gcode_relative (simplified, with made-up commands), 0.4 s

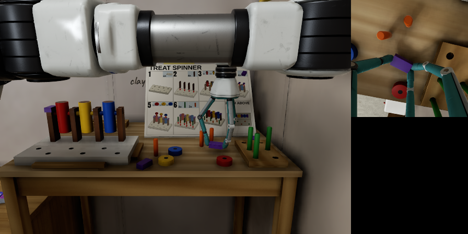R 392 -521 31, 0 0 -100, -22 -98 0, 28, tips 0 -44 200, 6 6 200, -6 6 201. Camera -298 -439 287, 97 9 -24, 9 -100 -1

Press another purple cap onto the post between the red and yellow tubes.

G91 G1 X-1.0 Y27.6 Z40.1 A1.5 B-0.6 C-6.7 S12.9
